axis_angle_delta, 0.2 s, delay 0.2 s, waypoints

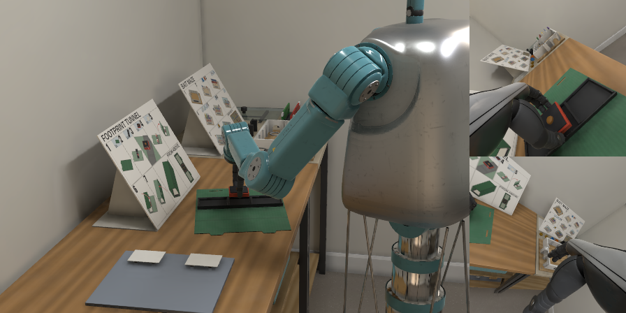R 441 -317 252, 0 0 -100, 100 0 0, 96, tips 15 -12 123, 21 106 124, 4 106 125. L 538 69 54, 4 1 -100, -71 71 -2, 53, tips 15 -12 125, 21 -81 126, 4 -81 125. Base. Camera -674 1331 733, 66 -68 -32, -72 -69 -3

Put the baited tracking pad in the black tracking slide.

right position: 0.0 0.0 0.0; rotation: 0.96 -0.17 0.22 0.1
left position: 0.4 -0.7 -0.8; rotation: -0.65 -0.71 0.27 0.3; gripper: 3.9; thumb: 0.0 -1.1 -0.1; index: 0.0 0.6 0.0; middle: 0.0 0.6 -0.1
base: 0.0 0.0 0.0
